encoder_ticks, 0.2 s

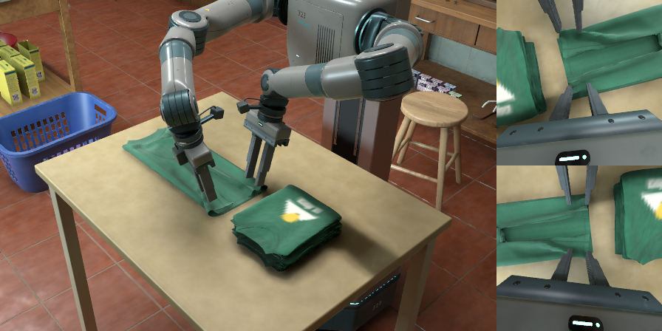R joints 94 -12 -102 47 -66 90 -111, 634 148 58, -24 2 -97, 22 97 -3, 34. L joints 110 35 -121 136 -110 68 100, 490 157 38, 27 -1 -96, -8 -100 -2, 35. Torso joints 590. Base. Camera 1310 1101 936, -53 -63 -57, -77 64 1
3115,1916,885,2577,1296,3069,789,34,3297,2448,666,3598,794,2817,3183,35,590,0,0,2048

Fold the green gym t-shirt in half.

3096,1900,885,2557,1288,3077,706,34,3274,2442,668,3601,762,2836,3273,35,591,0,0,2048
